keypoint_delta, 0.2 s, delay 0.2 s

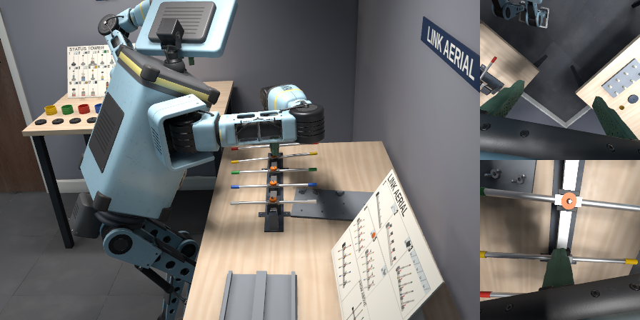R 71 751 1506, 0 100 0, -97 0 -25, 0. L -251 491 1868, 0 100 0, -43 0 90, 110. Base. Camera 1628, -3 46 89, 100 7 0

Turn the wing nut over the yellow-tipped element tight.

R479501539494501507505501489 L500500500
